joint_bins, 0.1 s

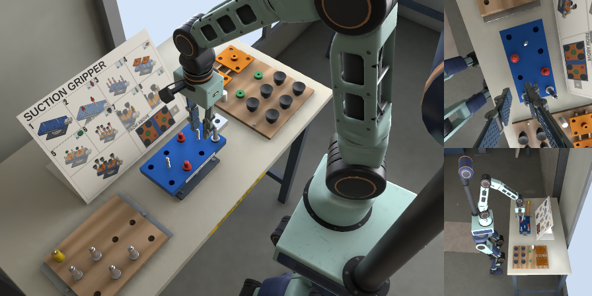R joints -18 9 -23 125 5 46 -89, 395 -20 1011, 0 0 -100, 99 -15 0, 28. Torso joints 383. Base. Camera 43 483 1794, 29 -50 -82, -86 -51 0

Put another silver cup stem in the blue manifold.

121 130 133 127 128 127 141 52 128 128 128 128
